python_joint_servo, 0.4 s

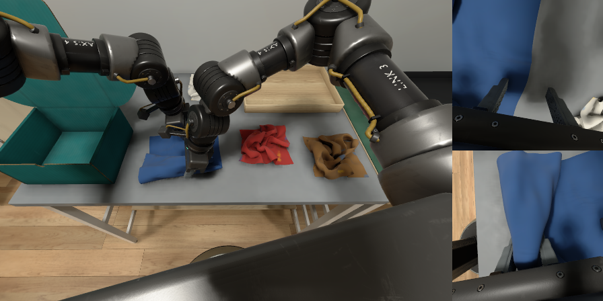R joints 98 10 -108 116 -51 -7 108, 418 28 19, 3 37 -93, 100 -8 0, 31. L joints 104 3 -118 87 -55 6 77, 580 16 22, 18 -13 -98, 97 -13 20, 66. Torso joints 628. Base. Head -14 55. Camera 120 -17 513, 56 -14 -82, -24 -97 0
right.servo_j([1.714, 0.175, -1.887, 2.026, -0.886, -0.123, 1.883])
right.gripper.move(0.031)
left.servo_j([1.812, 0.053, -2.057, 1.510, -0.962, 0.100, 1.342])
left.gripper.move(0.066)
torso.move(0.628)
base.move(0.000, 0.000, 0.000)
head.move(-0.243, 0.961)

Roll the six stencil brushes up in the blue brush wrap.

right.servo_j([1.714, 0.173, -1.885, 2.041, -0.891, -0.135, 1.906])
right.gripper.move(0.030)
left.servo_j([1.809, 0.053, -2.058, 1.512, -0.959, 0.092, 1.343])
